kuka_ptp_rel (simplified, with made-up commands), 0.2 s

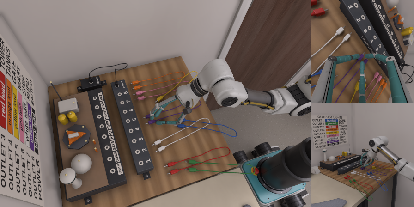R joints 6 -3 6 113 -4 -79 59, 593 -312 40, 62 -7 -78, 29 -90 31, 20, tips 0 -16 199, 14 8 199, -14 8 200. Torso joints 422. Base. Camera 756 39 802, -20 -47 -86, -95 32 5

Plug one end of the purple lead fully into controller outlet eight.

PTP_REL {A1 0.09, A2 0.00, A3 -0.01, A4 -0.18, A5 -0.02, A6 0.09, A7 0.01}
GRIP(19.9)
